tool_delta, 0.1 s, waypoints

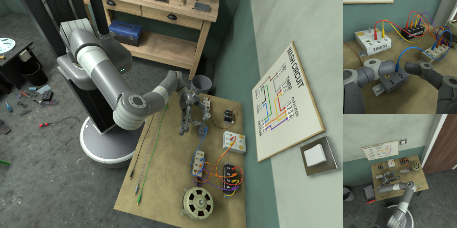R 237 679 396, 57 27 -78, -80 -7 -60, 15, tips 0 -20 158, 30 125 157, 0 18 160, -30 125 157. Base. Camera 760, 9 84 54, 99 -11 0

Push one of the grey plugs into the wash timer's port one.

R514502484500493500499t500500500i500499501m500500500r500499500
